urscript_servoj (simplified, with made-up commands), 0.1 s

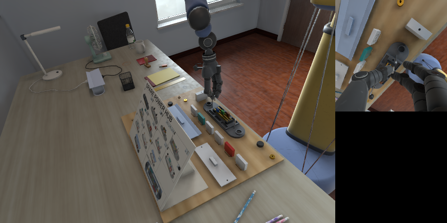R joints 77 61 -111 114 -51 -14 -59, 588 -329 112, 6 19 -98, -96 -26 -11, 9, tips 0 -7 174, 15 40 179, -15 10 175. Torso joints 902. Camera 1191 189 707, -40 -64 -65, -77 62 -13
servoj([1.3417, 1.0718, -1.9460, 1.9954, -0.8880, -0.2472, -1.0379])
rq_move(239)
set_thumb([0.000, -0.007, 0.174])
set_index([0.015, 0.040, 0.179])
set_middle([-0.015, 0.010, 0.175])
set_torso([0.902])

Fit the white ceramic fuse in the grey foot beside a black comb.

servoj([1.2892, 1.0500, -1.9593, 1.9462, -0.8181, -0.2697, -1.0852])
rq_move(255)
set_thumb([0.000, -0.003, 0.172])
set_middle([-0.015, 0.003, 0.172])
set_torso([0.903])
